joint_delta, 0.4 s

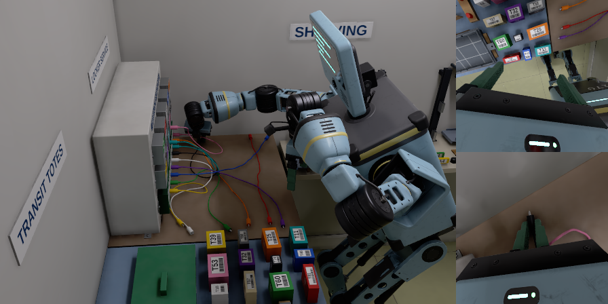R joints 109 42 -88 50 61 -94 116, 612 -532 20, -14 -45 -88, -96 29 0, 14. L joints 149 49 -76 117 126 -111 49, 357 214 334, 0 -1 -100, -48 -88 1, 110. Torso joints 379. Base. Camera 626 1226 1056, -6 -84 -53, -100 8 -1

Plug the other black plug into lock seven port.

R537571497640490501414486 L501499500499500499500500 B500500500
